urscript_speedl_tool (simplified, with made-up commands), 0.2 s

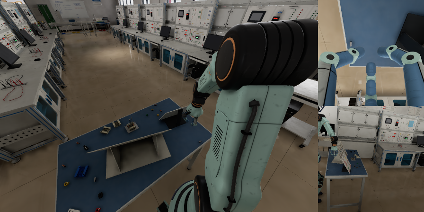R 208 543 441, -1 100 1, -8 -1 100, 26, tips 0 -21 146, 18 11 146, -18 11 146. Base. Camera 748, 0 68 74, 100 0 0

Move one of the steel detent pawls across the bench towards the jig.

speedl(in_tool([-0.227, -0.072, 0.133, 0.03, 0.02, -0.54]), a=5)
rq_move(209)
set_thumb([0.000, 0.000, 0.000])
set_index([0.000, 0.000, 0.000])
set_middle([0.000, 0.000, 0.000])
set_base([0.000, 0.000, 0.00])
